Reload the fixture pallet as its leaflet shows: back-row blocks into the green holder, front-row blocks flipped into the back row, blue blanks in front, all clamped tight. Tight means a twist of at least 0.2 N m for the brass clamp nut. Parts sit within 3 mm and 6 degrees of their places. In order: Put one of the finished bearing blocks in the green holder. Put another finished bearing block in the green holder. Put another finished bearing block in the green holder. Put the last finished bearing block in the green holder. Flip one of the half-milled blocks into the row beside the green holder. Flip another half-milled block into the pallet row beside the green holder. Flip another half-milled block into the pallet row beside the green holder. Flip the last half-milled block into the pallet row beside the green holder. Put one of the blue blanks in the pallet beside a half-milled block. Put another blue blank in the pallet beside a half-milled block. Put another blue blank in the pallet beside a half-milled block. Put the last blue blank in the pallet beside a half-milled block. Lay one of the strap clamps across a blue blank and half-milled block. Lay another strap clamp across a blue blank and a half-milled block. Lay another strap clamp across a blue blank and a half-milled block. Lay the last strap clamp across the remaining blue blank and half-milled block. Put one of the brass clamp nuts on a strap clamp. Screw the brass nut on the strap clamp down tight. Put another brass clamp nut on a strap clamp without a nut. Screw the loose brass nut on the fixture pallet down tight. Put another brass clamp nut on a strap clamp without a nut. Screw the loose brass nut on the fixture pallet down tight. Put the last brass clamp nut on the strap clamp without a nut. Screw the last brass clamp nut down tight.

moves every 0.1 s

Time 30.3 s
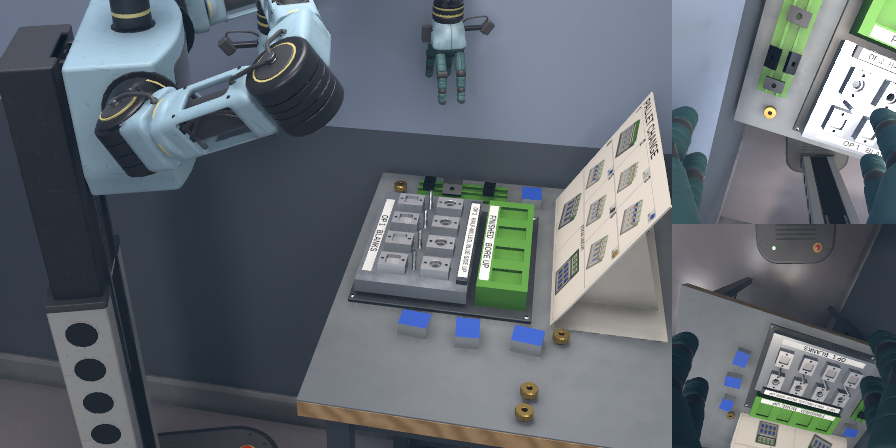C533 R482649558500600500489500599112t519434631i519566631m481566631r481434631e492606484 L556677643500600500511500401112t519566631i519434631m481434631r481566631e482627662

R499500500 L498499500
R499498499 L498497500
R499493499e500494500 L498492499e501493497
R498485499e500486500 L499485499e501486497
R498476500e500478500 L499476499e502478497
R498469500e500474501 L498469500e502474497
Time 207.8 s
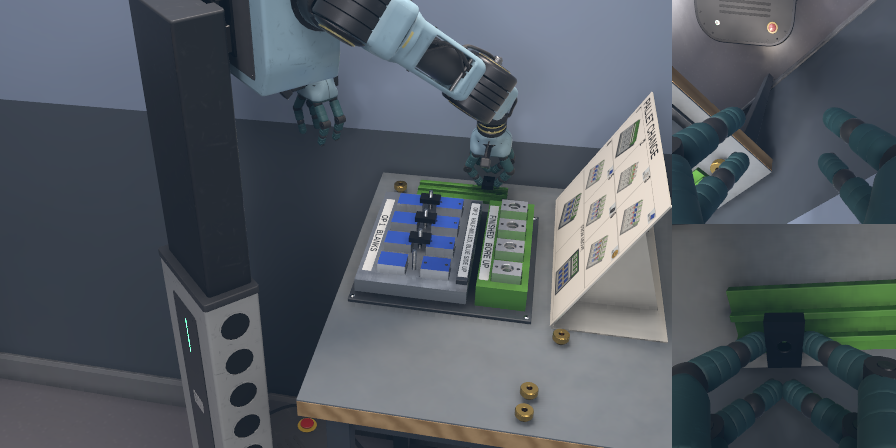C533 R581728641508596526404501528019t519483631i519518631m481506627r481492627e560642561 L492705650500600500441500581052t519534631i519466631m481466631r481534631e419652671

R472466451497525503500
R466468440497532504500
R461474433497536504500
R459479430496539503500
R458483429496540502500
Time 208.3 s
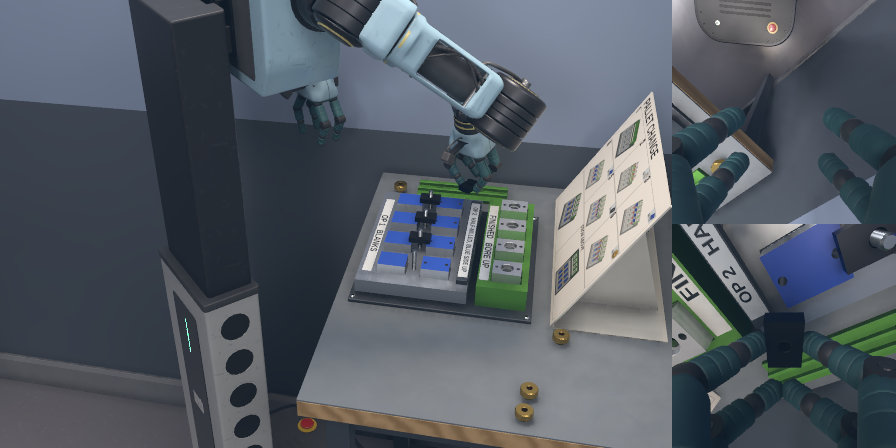C533 R570718619514597518423499564019t519483631i519518631m481505627r481492627e566641536 L492705649500600500441500581052t519534631i519466631m481466631r481534631e419652671

R458486428497540501500
R458488428498540500500
R458491428498540499500e484496450
R458493427498541498500e482494453
R458496428499540497500
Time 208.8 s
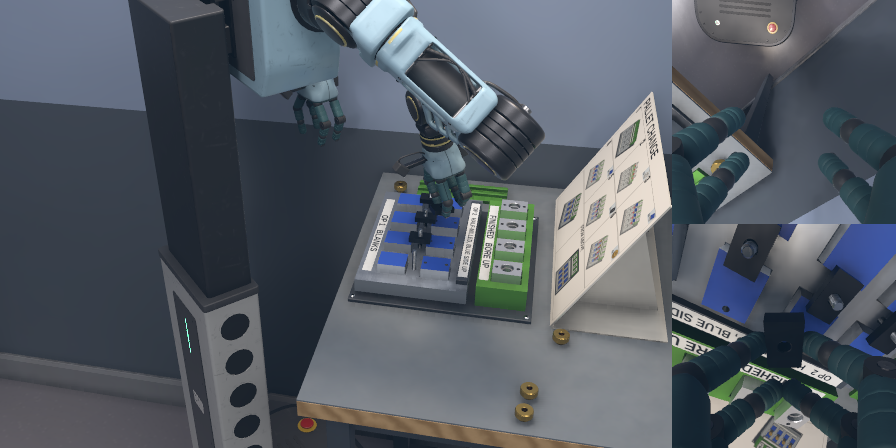C533 R553713586522597505475501597019t519483631i519518631m481505627r481492627e561640514 L492705649500600500441500581052t519534631i519466631m481466631r481534631e419653671

R459498431500539496500
R461501436500536496500
R467506446500530496500
R475509458500523496500
R484508474500514497500
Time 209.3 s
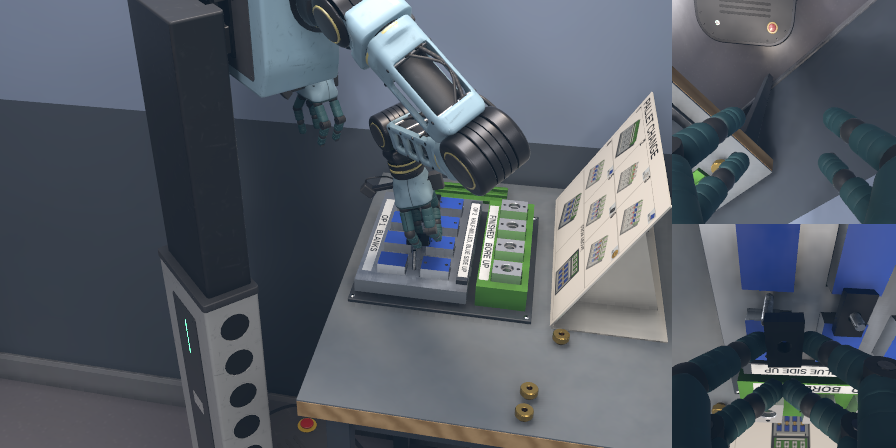C533 R541714562527596495518500598019t519483631i519518631m481505627r481492627e553637498 L492705649500600500441500581052t519534631i519466631m481466631r481534631e419653671

hold
R496502495499503500500
hold
hold
hold
hold
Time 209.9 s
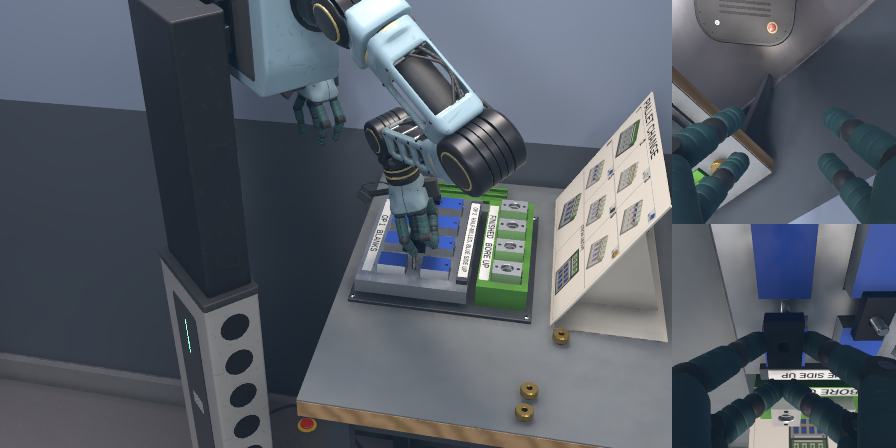C533 R540715560527596493522501597019t519483631i519518631m481505627r481492627e552637497 L492705649500600500441500581052t519534631i519466631m481466631r481534631e419653671

hold
R499500501
hold
hold
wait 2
R499501499501500502500
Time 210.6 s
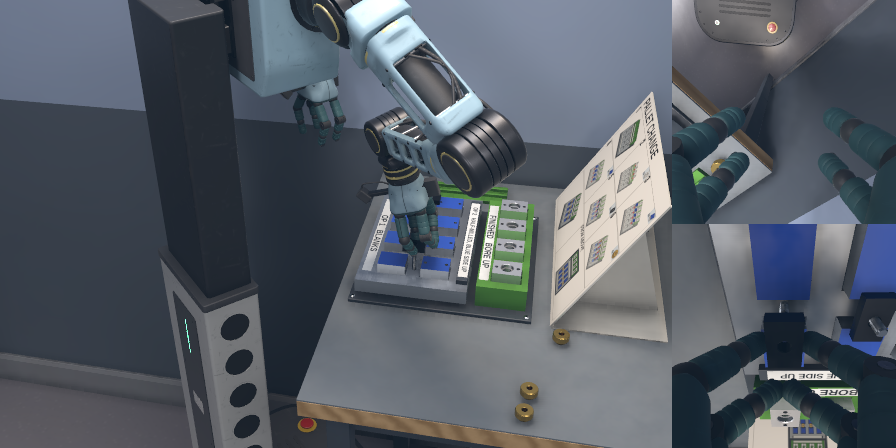C533 R540716560527596493522501597019t519483631i519518631m481505627r481492627e552637497 L492705649500600500441500581052t519534631i519466631m481466631r481534631e419653671

R500502499502500504500
R500502499503500505500
R500503499502500505500
R500506499
R500510499501499502500
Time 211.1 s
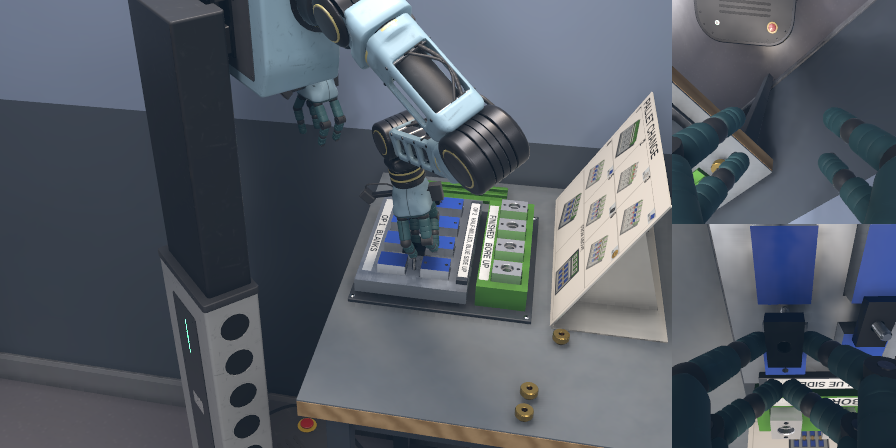C533 R540717560522597495522500597019t519483631i519518631m481505627r481492627e552635496 L492705649500600500441500581052t519534631i519466631m481466631r481534631e419653671

R499513500
R499515500
R499514500
R499510500
R499506500
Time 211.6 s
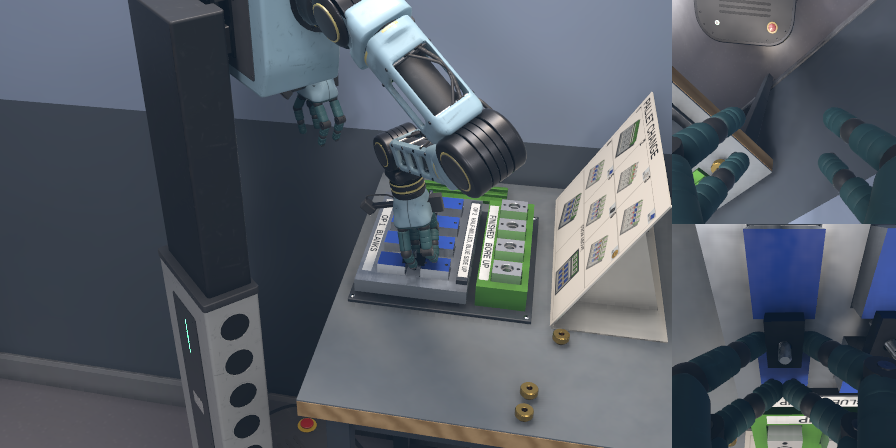C533 R540723560521598496521499598019t519483631i519518631m481505627r481492627e551637497 L492705649500600500441500581052t519534631i519466631m481466631r481534631e419653671

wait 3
Rt500505498i500492497m500499499r500502499
R499500499t501500500i500499500m500499500r500499500
Rt500498500i500502500m500502500r500498500
Rt500496500i500504500m500504500r500496500
R499499500t500491500i500508500m500514502r500489502
R499498500t500493500i500508500m500516503r500487503
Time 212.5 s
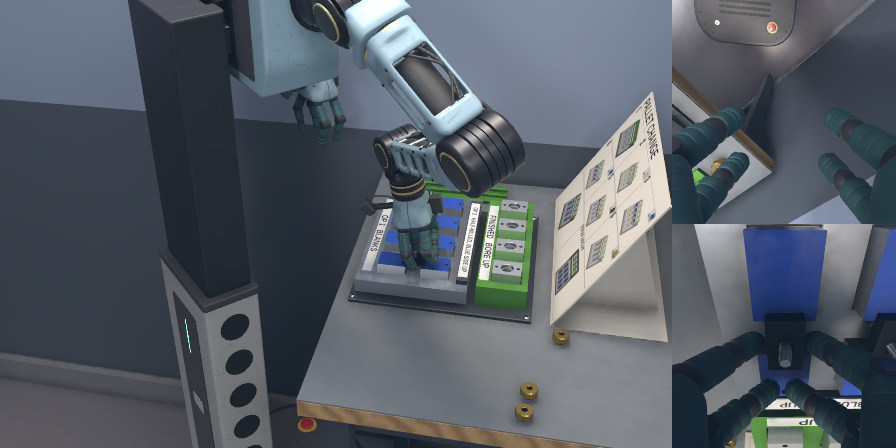C533 R540723560521598496521499598029t519478631i519523631m481510628r481487628e551637497 L492705649500600500441500581052t519534631i519466631m481466631r481534631e419653671

R499496500t500496500i500504500m500514503r500488503
R499493499m500509502r500492502
R499486499i500499500
R500479497500502500500
R505475485502509501500m500502500r500498500
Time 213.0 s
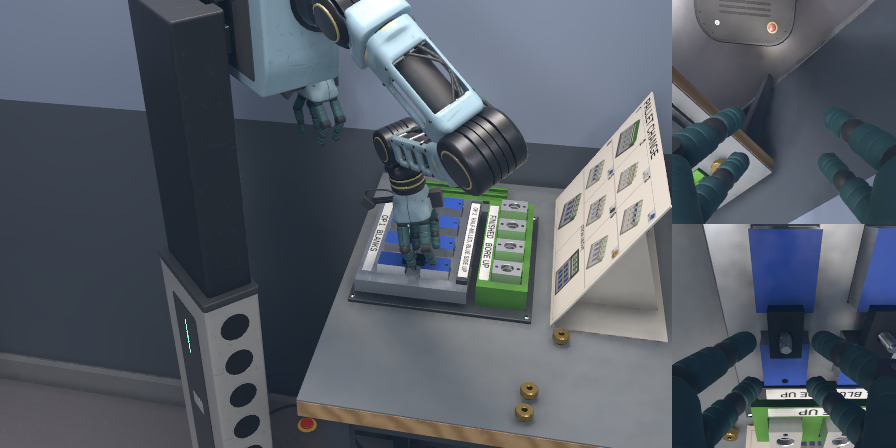C533 R540719560521598496522499598036t519474631i519526631m481525631r481475631e552635496 L492705649500600500441500581052t519534631i519466631m481466631r481534631e419653671

R511476470504519501500
R521481453506530502500
R530487442508539503500
R540493438509545504500
R547498438509549505500
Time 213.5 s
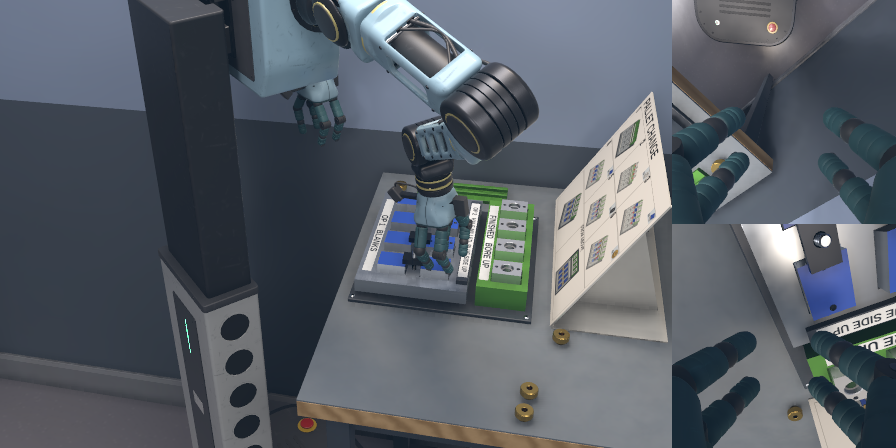C533 R550712543515599497560494580036t519474631i519526631m481526631r481474631e551613484 L492705649500600500441500581052t519534631i519466631m481466631r481534631e419653671

R553502443508551505500
R559506448507551504500
R564511455506550504500
R566516461505549504500
R566523470504546504500
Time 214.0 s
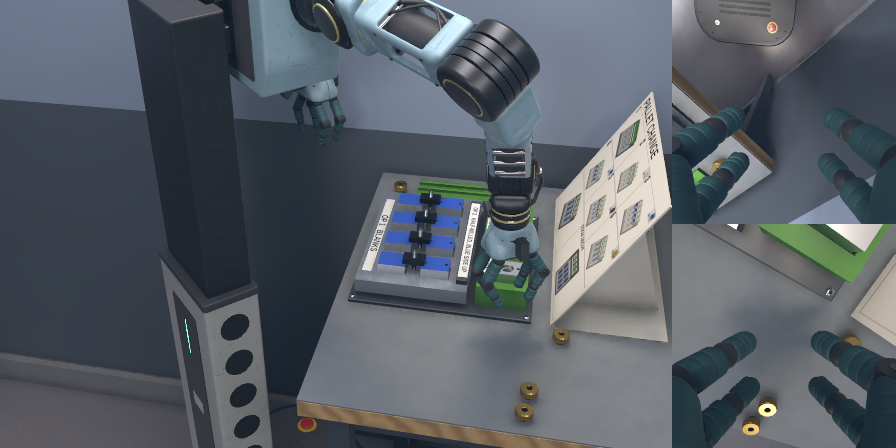C533 R575716523505600498598495521036t519474631i519526631m481526631r481474631e549601481 L492705649500600500441500581052t519534631i519466631m481466631r481534631e419653671

R562528478503541504500
R548531486502531503500
R531530493501520502500
R515522497
R505512500500504500500
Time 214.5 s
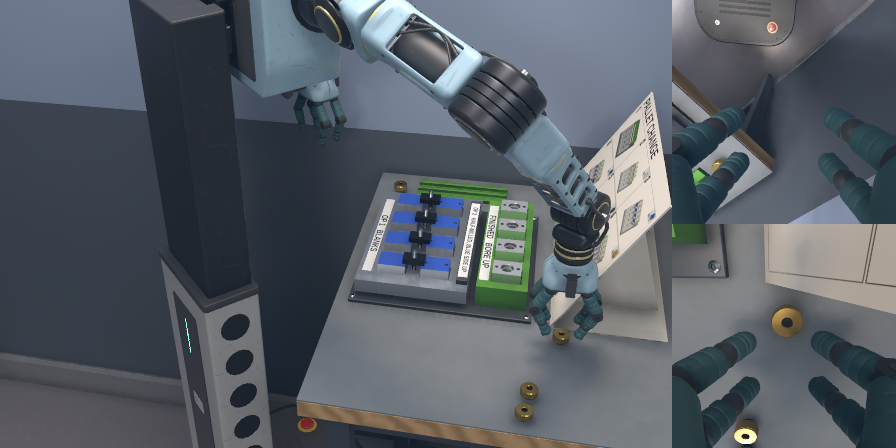C533 R594728517500600500598500479036t519474631i519526631m481526631r481474631e553615486 L492705649500600500441500581052t519534631i519466631m481466631r481534631e419653671

hold
hold
hold
hold
hold
hold
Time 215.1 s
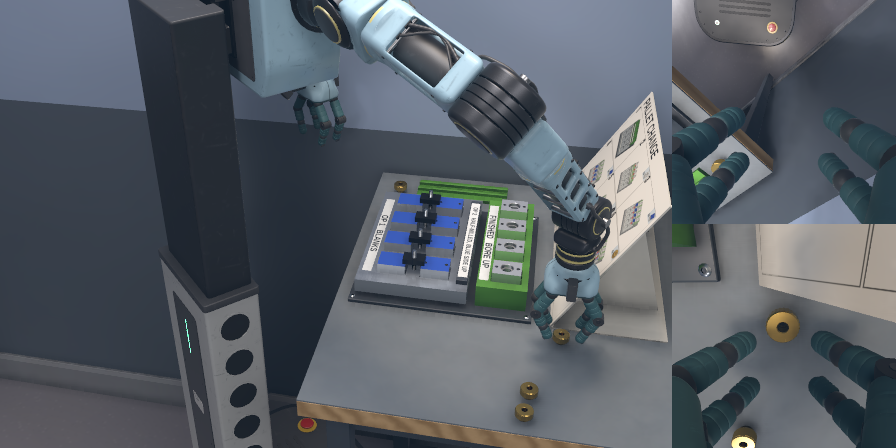C533 R594729517500600500598500478036t519474631i519526631m481526631r481474631e553617487 L492705649500600500441500581052t519534631i519466631m481466631r481534631e419653671

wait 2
R498505501
R498512501499500499500e503507505
R498519501e504512508
R499521500
R499515500
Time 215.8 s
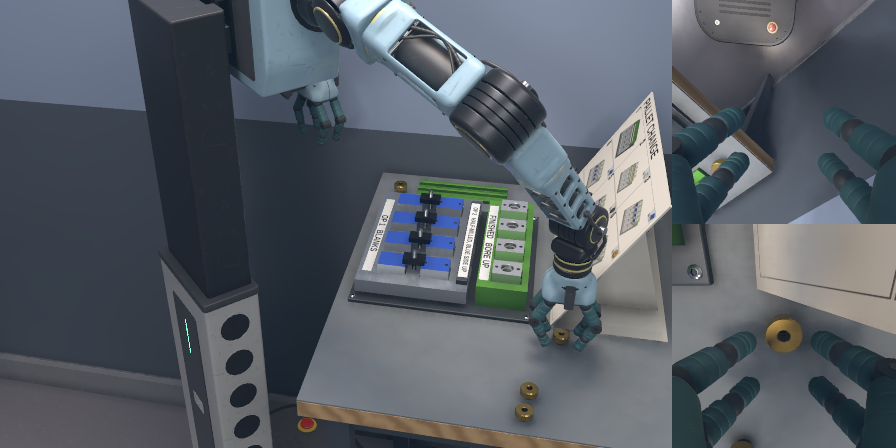C533 R594734518500600500598499478036t519474631i519526631m481526631r481474631e554620489 L492705649500600500441500581052t519534631i519466631m481466631r481534631e419652671

R498508500
hold
R498500500
hold
hold
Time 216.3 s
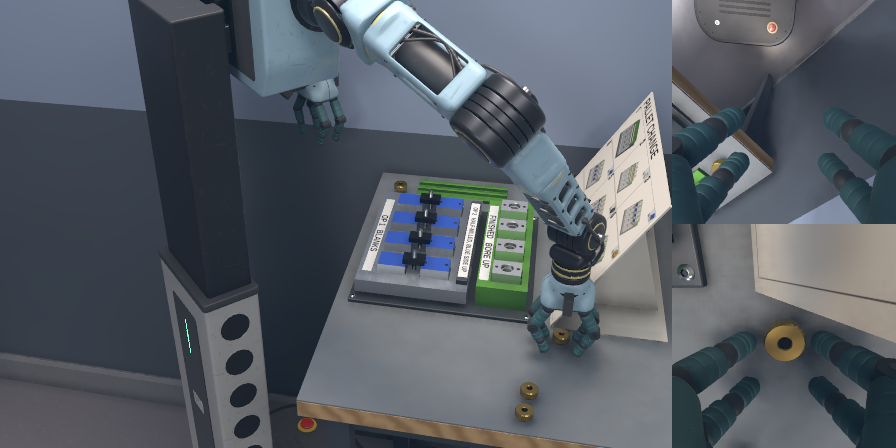C533 R594736518501600499598499478036t519474631i519526631m481526631r481474631e554622490 L492705649500600500441500581052t519534631i519466631m481466631r481534631e419652671

Rt500510500i500495500m500490500r500510500
R499500500
Rt500505500i500495500m500496500r500505500
Rt500499500i500495500m500496500r500504500
Rt500502499i500496499m500497499r500503499
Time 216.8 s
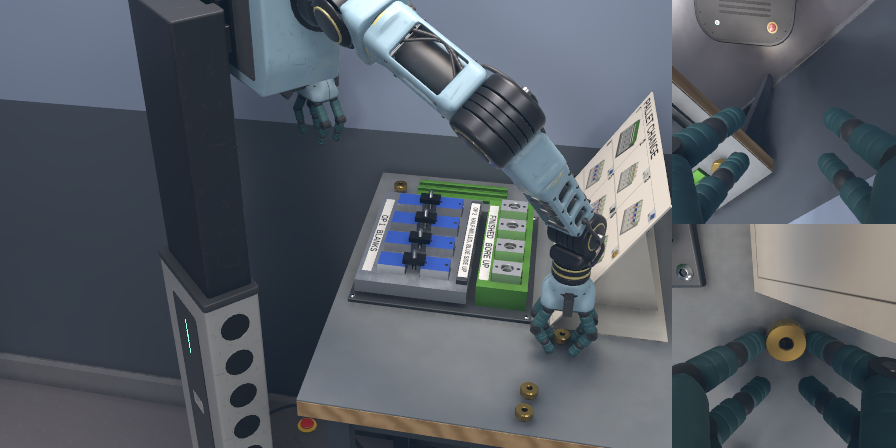C533 R594737517501600499598499478025t519481631i519521631m481518631r481483631e554622490 L492705649500600500441500581052t519534631i519466631m481466631r481534631e419652671

Rt500507498i500492498m500492498r500508498
Rt500511497i500488496m500489496r500511496
R499499500m500490496r500510496
R499494500i500486495m500493497r500507497
R498488501
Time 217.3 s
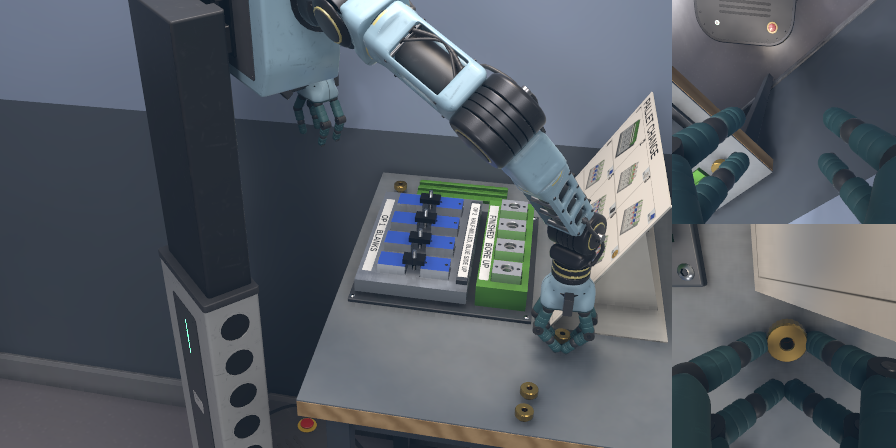C533 R594736517501600499598499478021t519483631i519521631m481507627r481493627e554621490 L492705649500600500441500581052t519534631i519466631m481466631r481534631e419652671

R491477504500495500500
R482470510500487500500
R468467519500474500500
R456468528500461501500
R448472537500451501500
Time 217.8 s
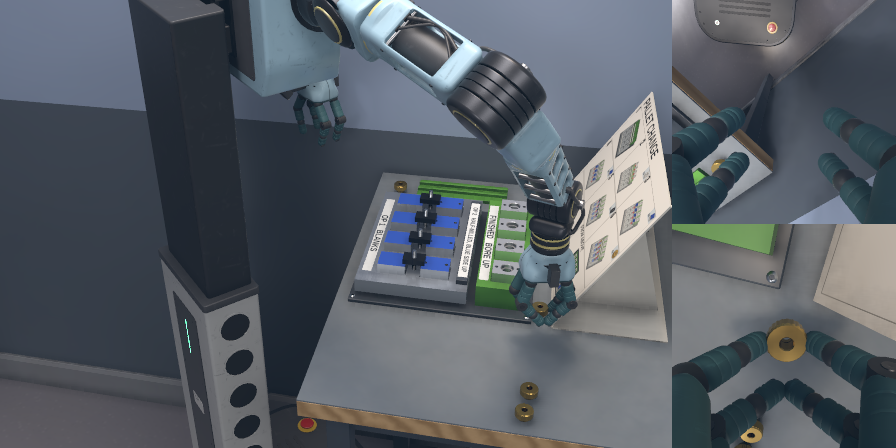C533 R583724523501600499600499509021t519483631i519521631m481507627r481493627e552612485 L492705649500600500441500581052t519534631i519466631m481466631r481534631e419652671

R446476544500445501500
R449481547500444501500
R454484548500444501500
R458486550500445501500
R462488551500444501500
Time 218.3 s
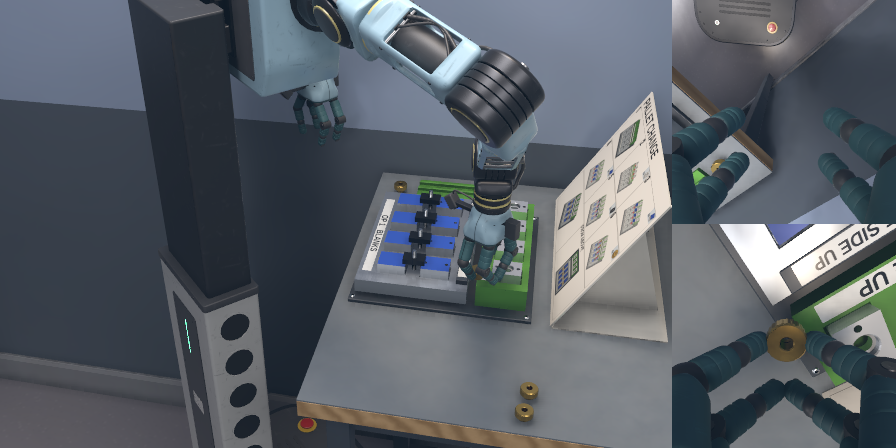C533 R563717542501600499564500577021t519483631i519521631m481507627r481493627e552611485 L492705649500600500441500581052t519534631i519466631m481466631r481534631e419652671

R465489554500443501500
R468490556500442500500
R471491558500442500500e515537528
R474492560500442500500e518538535
R479493561500442500500
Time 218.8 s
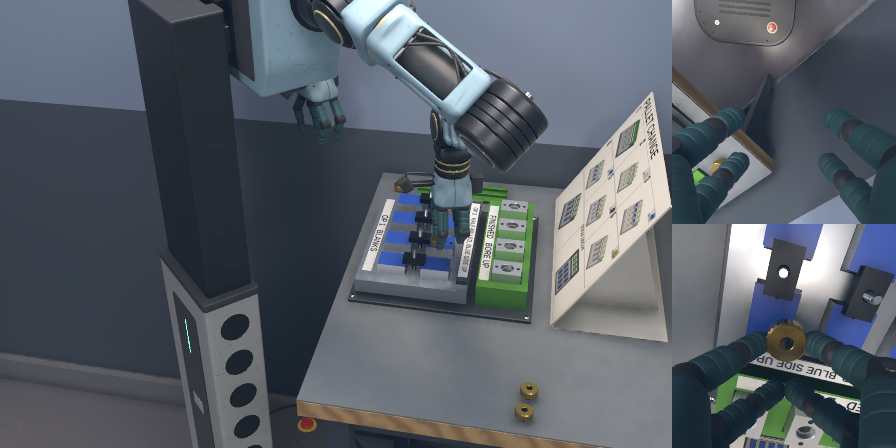C533 R550714564501600500487500599021t519483631i519521631m481507627r481493627e556625494 L492705649500600500441500581052t519534631i519466631m481466631r481534631e419652671

R482494561500442501500
R486495562500443501500
R489495563500444500500
R493496565500443500500
R497497567500442500500
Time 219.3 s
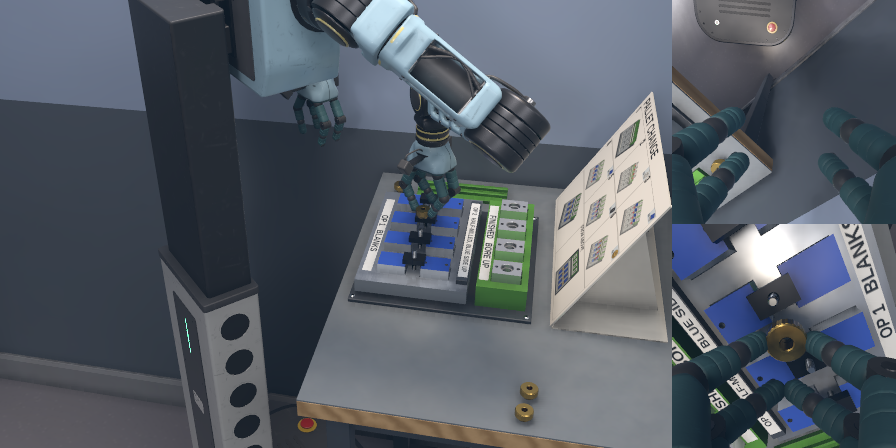C533 R545712590500600499419500559021t519483631i519521631m481507627r481493627e563638516 L492705650500600500441500581052t519534631i519466631m481466631r481534631e419653671

R502499570501442500500
R506502569501444500500
R509505560501452500500
R509507547501463500500
R507505529501477500500
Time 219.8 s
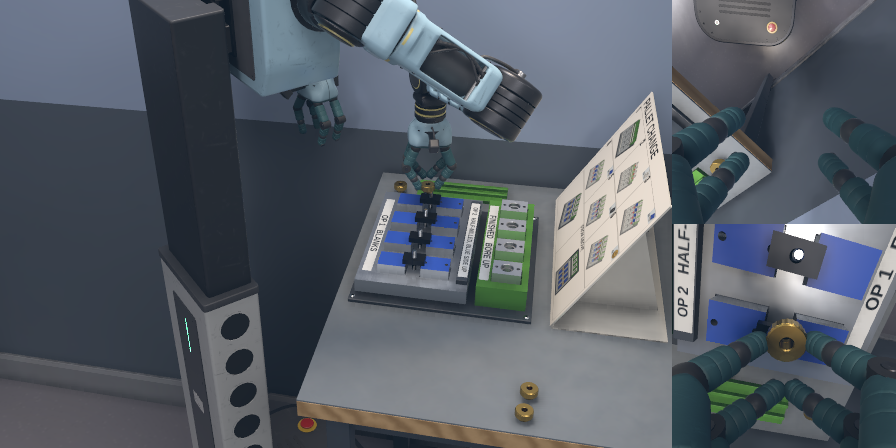C533 R546714615500600499400500494021t519483631i519521631m481507627r481493627e566641542 L492705650500600500441500581052t519534631i519466631m481466631r481534631e419653671

R503503514
hold
R500500500
hold
hold
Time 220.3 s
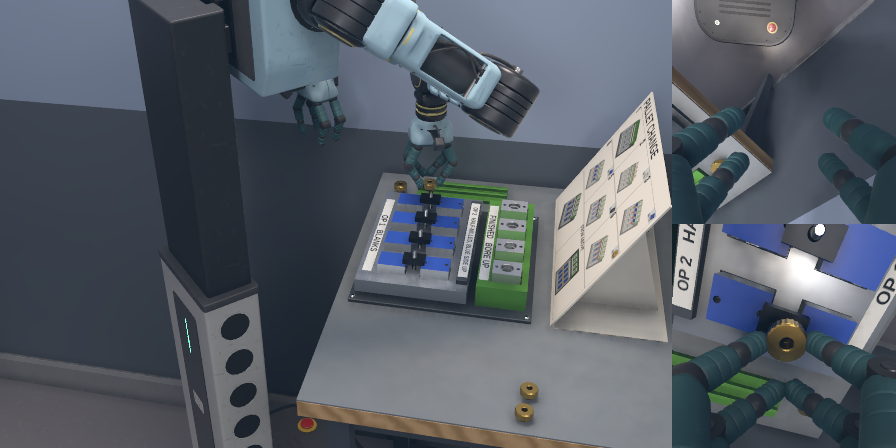C533 R547715617500600500401500488021t519483631i519521631m481507627r481493627e565641546 L492705650500600500441500581052t519534631i519466631m481466631r481534631e419652671

R501500499502500500500
R501501498503500500500
R502501498503500500500
R502501498503500500500
R501504498
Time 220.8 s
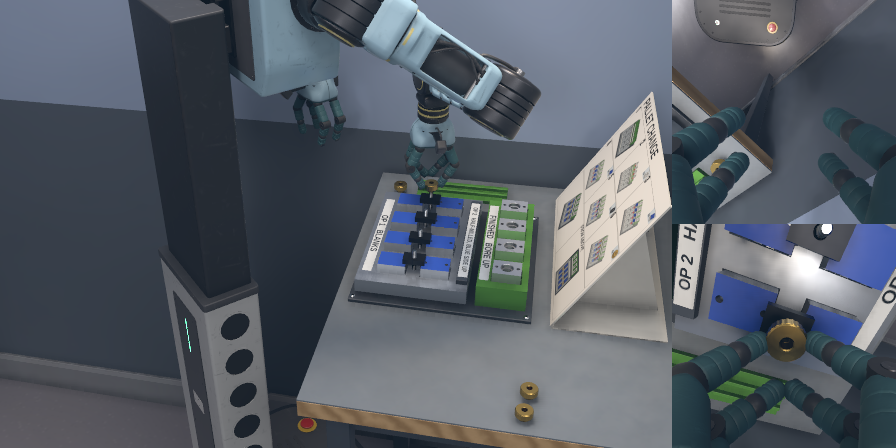C533 R548715617500600503401500488021t519483631i519521631m481507627r481493627e566641544 L492705650500600500441500581052t519534631i519466631m481466631r481534631e419652671

R500507498
R499508499
R500506499
R500503499
R500501499
hold
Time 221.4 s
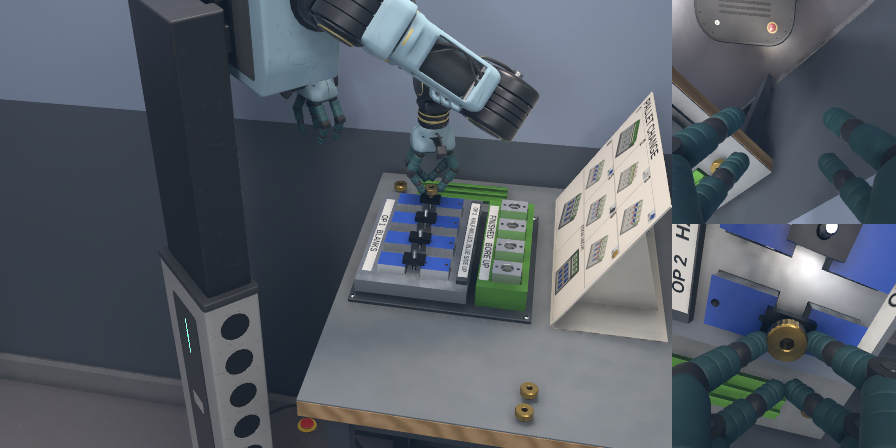C533 R548718617500600504401500488021t519483631i519521631m481507627r481493627e565641544 L492705650500600500441500581052t519534631i519466631m481466631r481534631e419652671

hold
R500501499500508500500t500507498i500487496m500499500r500501500
R500501499500519500500i500488496m500500501r500500501
R502501498500537500500i500489497m500501501r500499501
R505501497500554500500t500506498i500490497e493509495
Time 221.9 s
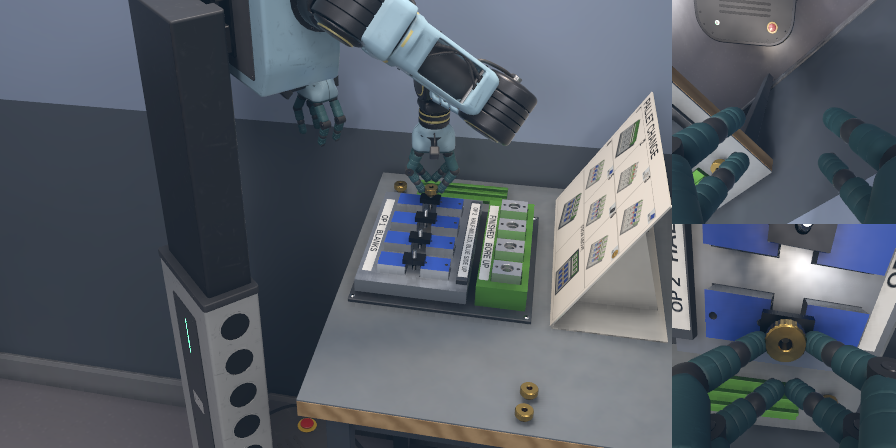C533 R549718617500600503401500513021t519483631i519520631m481508628r481492628e564643543 L492705650500600500441500581052t519534631i519466631m481466631r481534631e419652671

R506501495501565500500m500501500r500499500
R506501494501571499500i500491497
R505501492500572499500r500499500
R504501491500573500500t500507498i500493498
R502501490500573500500
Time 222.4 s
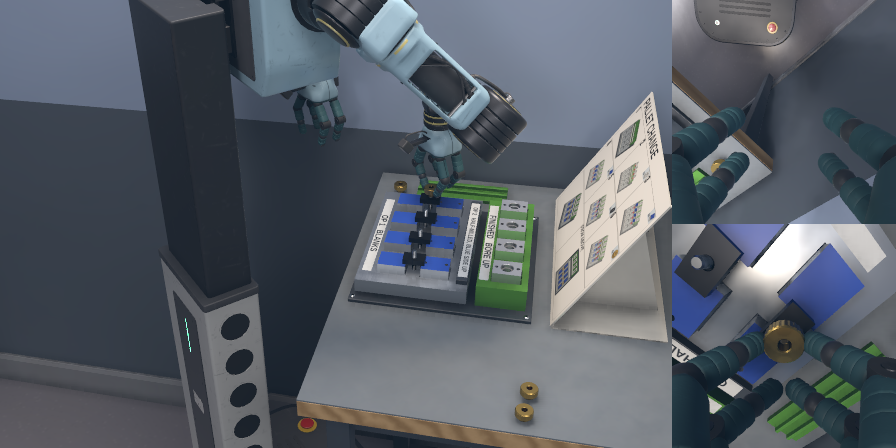C533 R552718614503600501456500590022t518482631i519519630m481509628r481491628e560648540 L492705649500600500441500581052t519534631i519466631m481466631r481534631e419652671

R500500489501573500500m500501500
R498500489500573499500
R496501490500573499500
R494501491500573499500e479516494
R492501492500573499500e478516494
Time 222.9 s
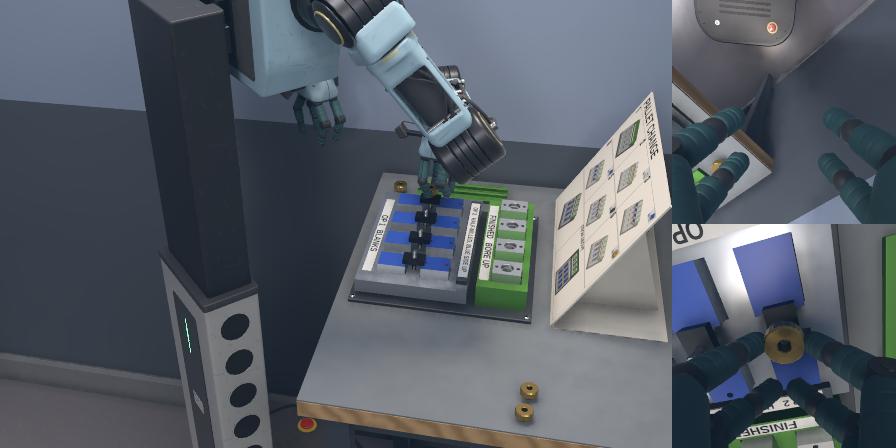C533 R552718610503600498553500585022t518482631i519520631m481510628r481491628e552654536 L492705649500600500441500581052t519534631i519466631m481466631r481534631e419653671

R491501493500574499500e476516496
R490501495500574499500
R489501497500573499500
R488501499500573499500
R488500501500573499500
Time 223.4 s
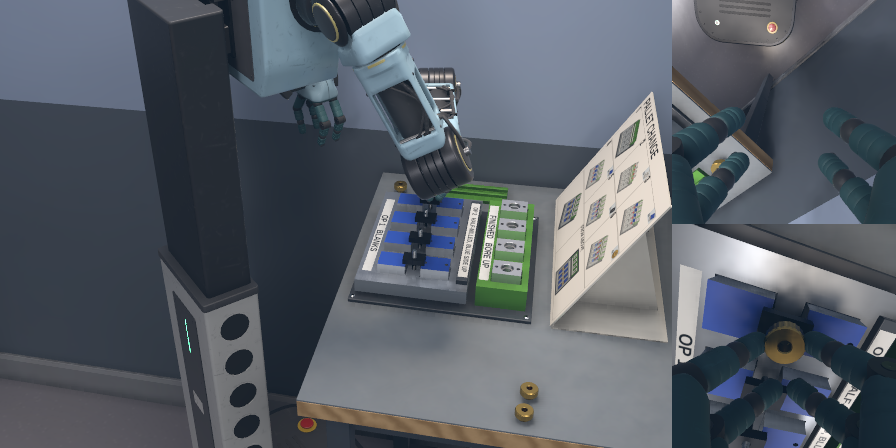C533 R548718608500600496600500499022t518482631i519520631m481510628r481491628e541661534 L492705649500600500441500581052t519534631i519466631m481466631r481534631e419653671

R489501503500573500500
R490501505500573500500e464513509
R491501506500573499500e463512512
R493501508500574499500e463510515
R495501509500574499500
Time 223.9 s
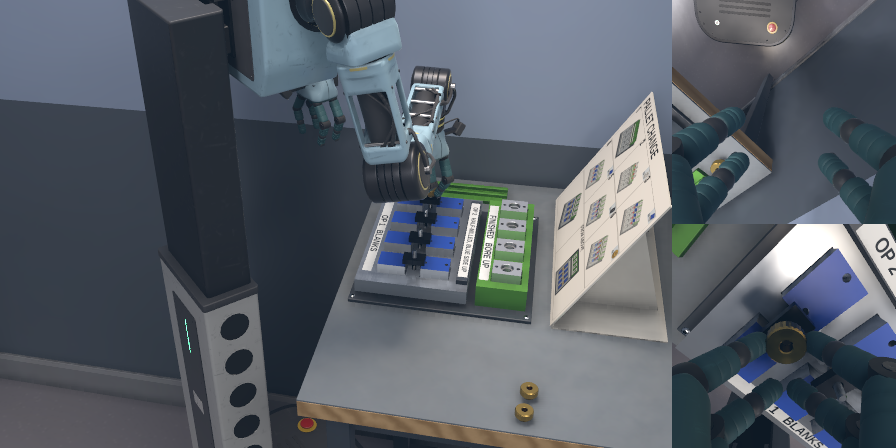C533 R544718611497600498550500414022t518483631i519521631m481510628r481491628e526667537 L492705650500600500441500581052t519534631i519466631m481466631r481534631e419653671

R497500510500573500500e454506524
R499500509500569500500e444502532
R499501506499549500500e453500528
R499501502499528499500
hold
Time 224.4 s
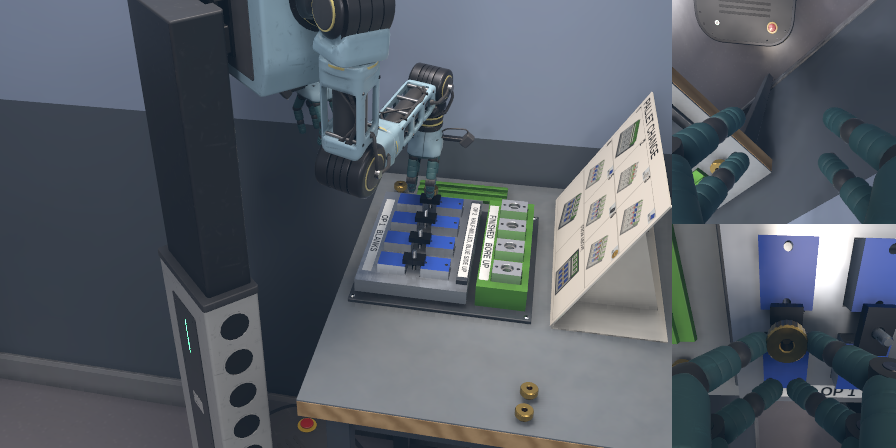C533 R543718614496600501479500402022t518483631i519521631m481510628r481491628e508668547 L492705650500600500441500581052t519534631i519466631m481466631r481534631e419653671

hold
hold
R499500498500500500500
R498501497500495500500t500503499i499496499e497499501
R498501496500487501500t500501500i500501500e496499502
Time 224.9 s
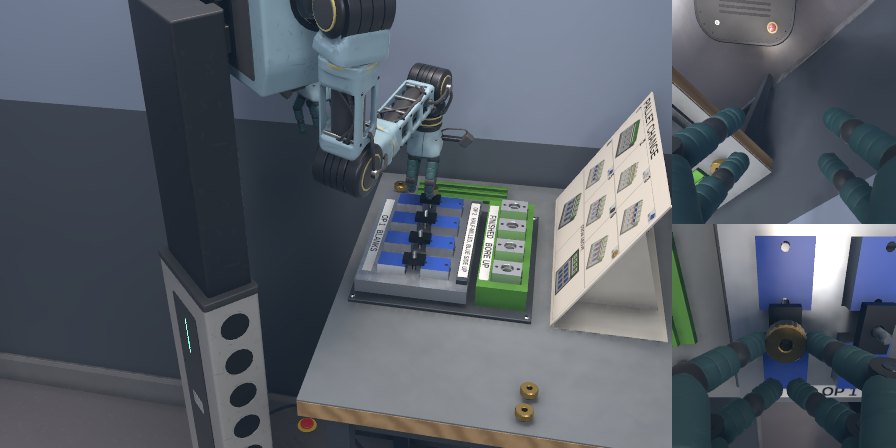C533 R543718614497600501480500402023t519482631i519521631m481510628r481491628e507668547 L492705650500600500441500581052t519534631i519466631m481466631r481534631e419653671

R498500494500472501500t500498500i500503500m500502500r500498500
R499500492500454501500t500496500i500505500m500505500r500495500
R501499490500439501500t500494499i500507500m500510501r500489501e535502478
R503500488500430502500t500494500i500504500m500511502r500488502e544500476
R506500488500427502500t500497500i500499500m500509502r500490502e546497477
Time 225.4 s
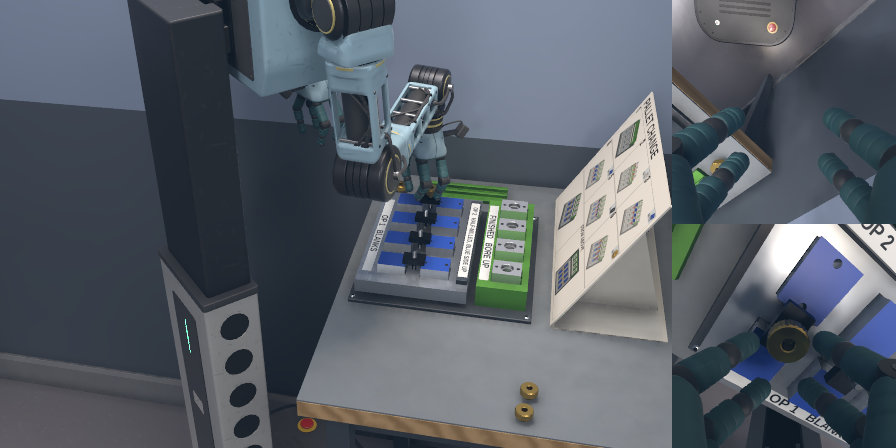C533 R544718611496600497550499414036t519475631i519527631m481519629r481481629e515668542 L492705650500600500441500581052t519534631i519466631m481466631r481534631e419653671

R508500489499426502500i500498500m500507502r500493502e544494481
R509499492499426502500e543491485
R510499494499426501500e542489488
R510499496499426501500
R511499498499425501500r500499500
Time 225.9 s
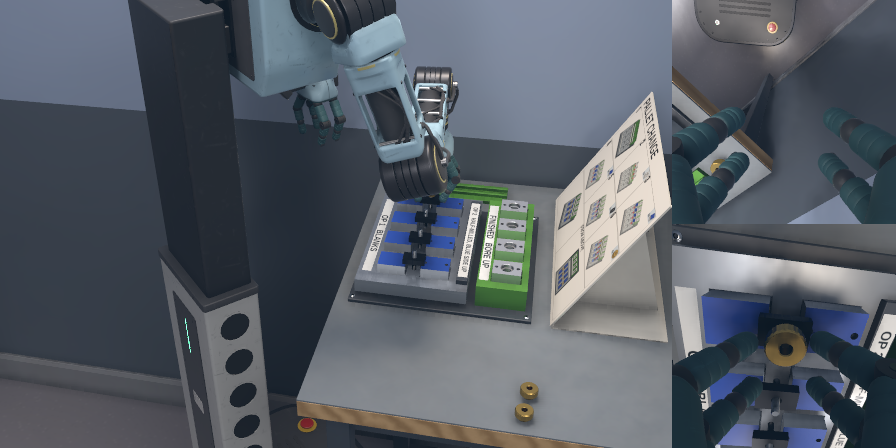C533 R547718608500600493600499490034t519475631i519525631m481524631r481476631e533665537 L492705650500600500441500581052t519534631i519466631m481466631r481534631e419653671

R511499500498425501500
R510500503498426500500
R509500505499426500500
R507499507499426500500
R505499508499426500500
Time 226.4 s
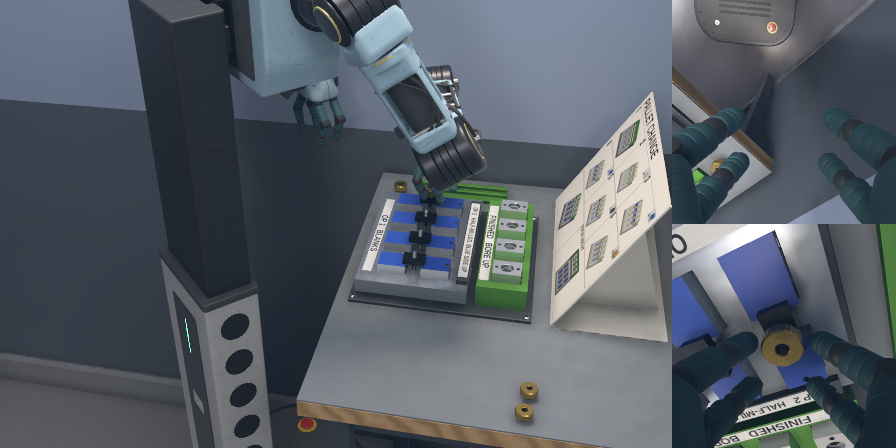C533 R552718611508600496548500588034t519475631i519525631m481524631r481475631e546659536 L492705650500600500441500581052t519534631i519466631m481466631r481534631e419653671

R503499509499426499500
R501499509500426499500
R499499509500426499500
R496499509500426500500
R495499508500426499500
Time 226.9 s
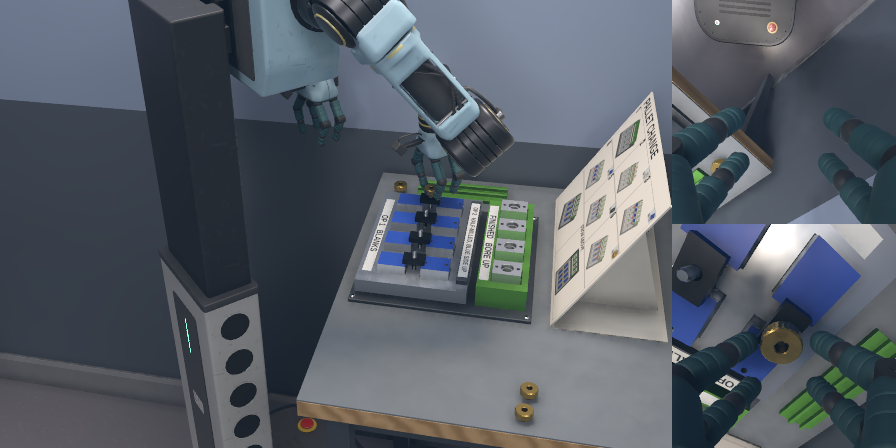C533 R551718615509599505448500585034t519475631i519525631m481524631r481475631e555652537 L492705650500600500441500581052t519534631i519466631m481466631r481534631e419653671

R493499507501426500500
R491499505501426500500
R490499503501426500500
R489499501501426500500
R489500499501426500500
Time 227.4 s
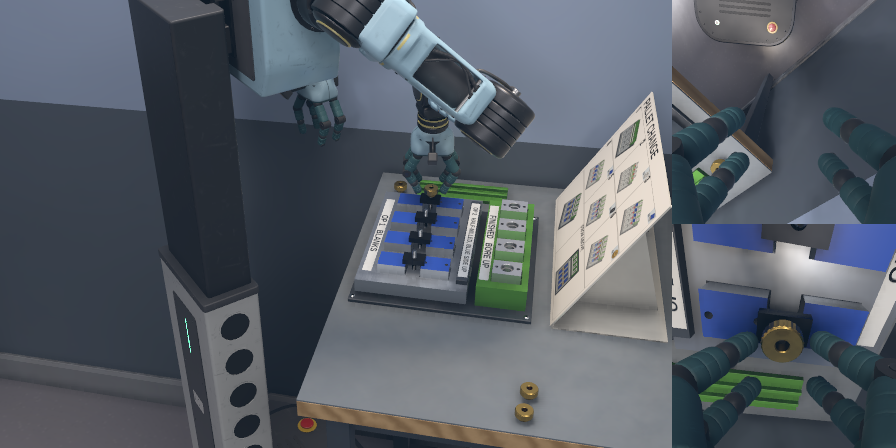C533 R548718617501599512400500507034t519475631i519525631m481524631r481475631e562645538 L492705650500600500441500581052t519534631i519466631m481466631r481534631e419653671

R489500497501426501500
R490499495501426501500
R491499493501426501500
R494499493501438501500
R496499495501460501500
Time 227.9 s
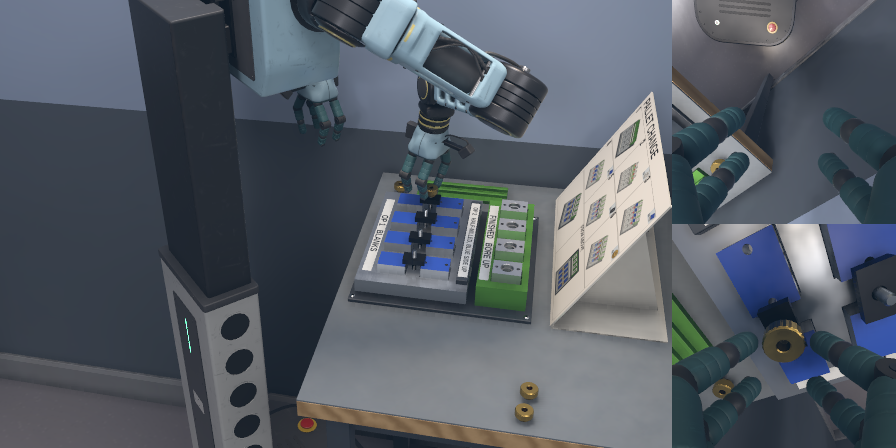C533 R544718615489599507447500415034t519475631i519525631m481524631r481475631e567638541 L492705650500600500441500581052t519534631i519466631m481466631r481534631e419653671

hold
hold
R499500499
hold
Rt500505500i500495500m500495500r500505500
R499500499500501500500
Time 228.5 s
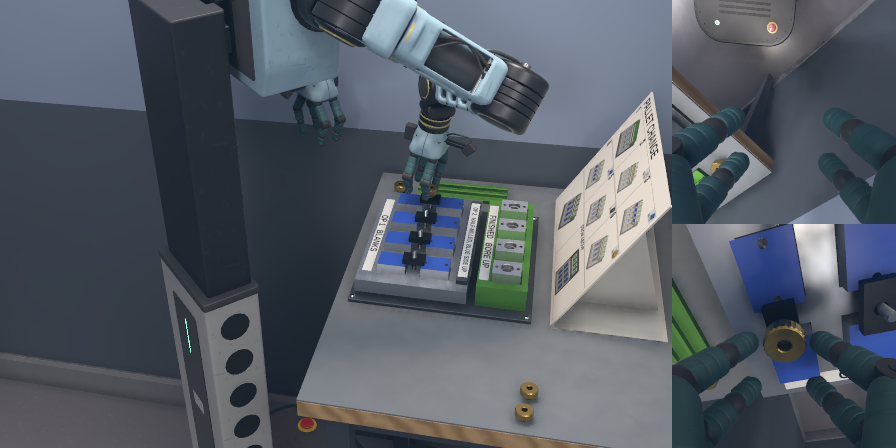C533 R544718615488599506456500410032t519476631i519524631m481524631r481476631e568638541 L492705650500600500441500581052t519534631i519466631m481466631r481534631e419653671

R499500499500502500500t500505500r500505500
R500499500500505500500t500504500i500495500m500495500r500505500
R500499500500508500500t500499500r500505500
R501500501500515500500t500502499i500497499m500498499r500502499
R502500502500525500500t500505499i500493498m500494498r500506498
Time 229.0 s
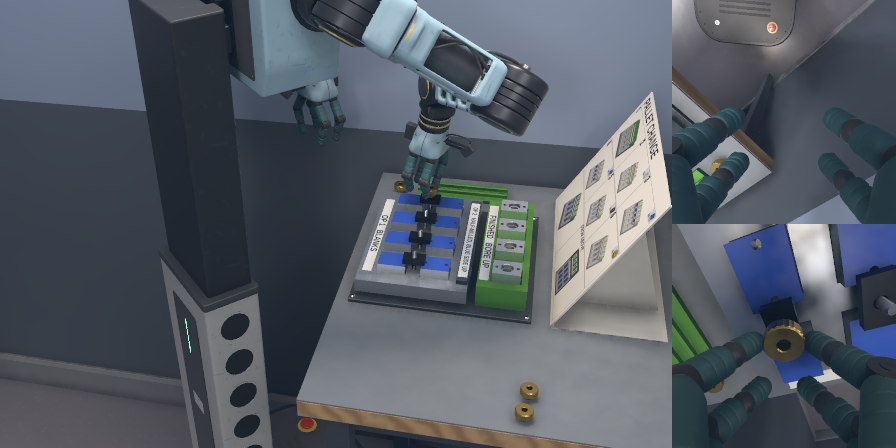C533 R544718615488599507449500414025t519479631i519520631m481517631r481483631e568638541 L492705650500600500441500581052t519534631i519466631m481466631r481534631e419653671

R504500503500541500500t500506499
R505499504500557500500i500493498
R507500503500567500500t500506498i500492497m500497499r500503499
R508500502500572499500i500491497m500497499r500503499
R509500500500574499500
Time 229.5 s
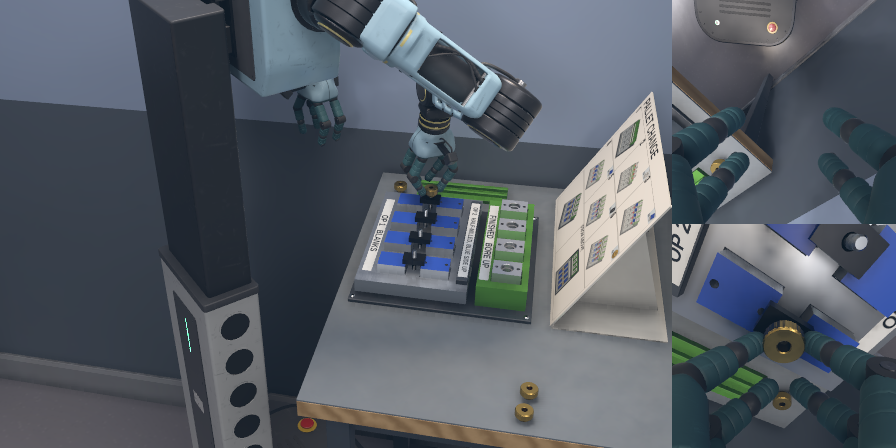C533 R547718617496599513404500473022t518481631i519519631m481511629r481489629e564643538 L492705650500600500441500581052t519534631i519466631m481466631r481534631e419653671

R509500498501575499500i500492498m500499500
R509499496501575499500
R508499494501575499500
R506500492500575500500
R505500491500575500500
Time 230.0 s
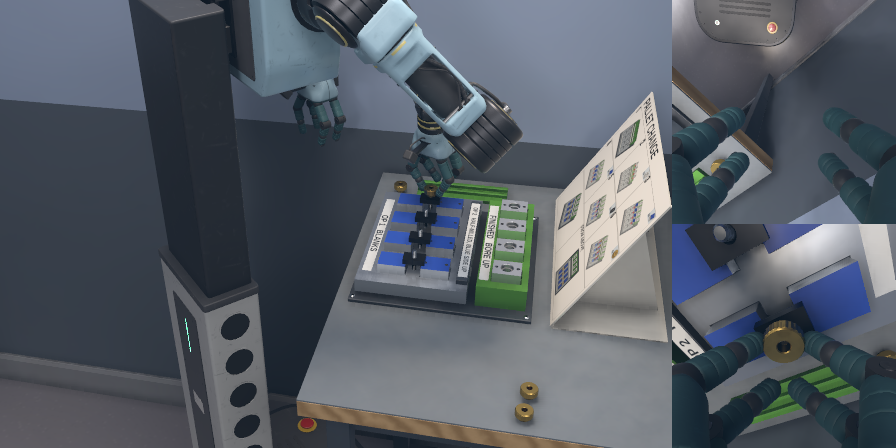C533 R551718616510599510429500571022t518481631i519519631m481510629r481490628e557650536 L492705650500600500441500581052t519534631i519466631m481466631r481534631e419653671

R502500490500575500500
R500500489500575499500e478517505
R498499489500575499500
R496499490500575499500
R494500491500575499500
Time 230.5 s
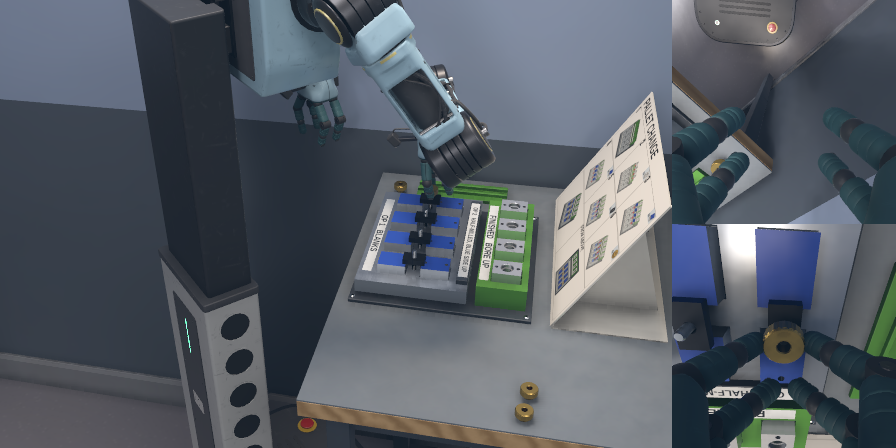C533 R552718611513599496527500596022t518481631i519519631m481510629r481490628e548658537 L492705650500600500441500581052t519534631i519466631m481466631r481534631e419652671

R492500492500575499500
R490500493500574500500
R489500495500574500500
R489500497500575500500
R488499499499575500500e467511512
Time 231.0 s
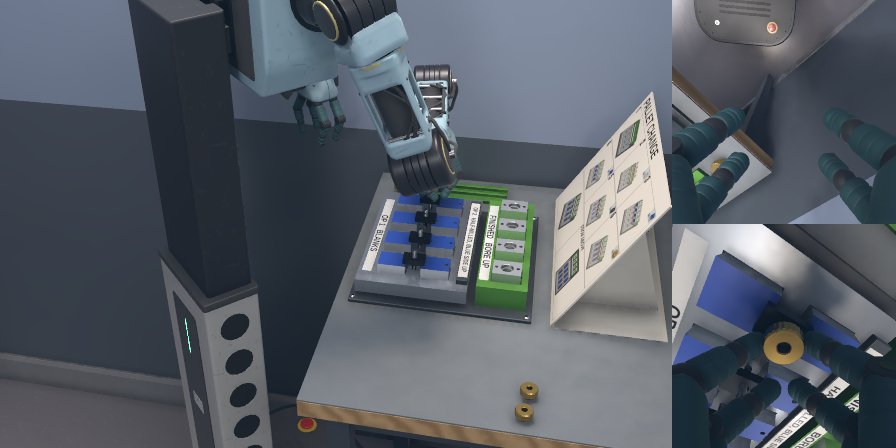C533 R549718608503599487597500524022t518481631i519519631m481510629r481490628e534664540 L492705650500600500441500581052t519534631i519466631m481466631r481534631e419653671

R488500501499575500500
R489500503499574500500
R490500505500574499500
R491500507500574499500
R493500508500575499500e461503516
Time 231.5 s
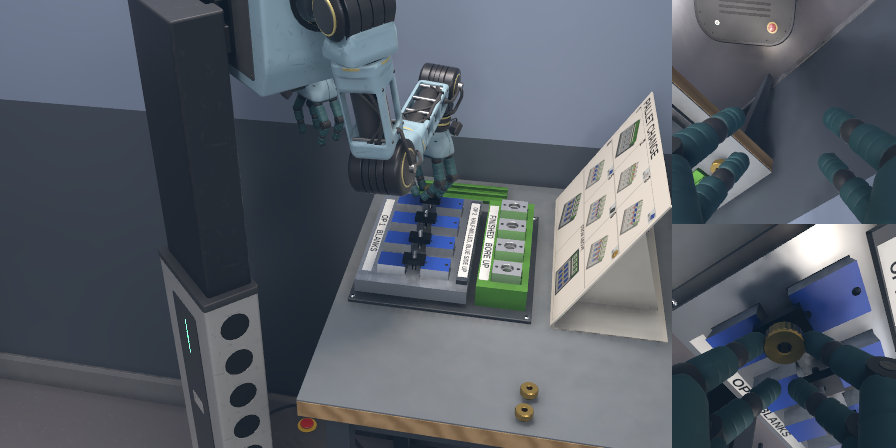C533 R545718610490599491569500427022t518481631i519520631m481510629r481490628e519668545 L492705650500600500441500581052t519534631i519466631m481466631r481534631e419653671

R495500509500575500500e462500517
R497500509500575500500e463498518
R499500509500570500500e472498512
R500500506500551500500e483499507
hold
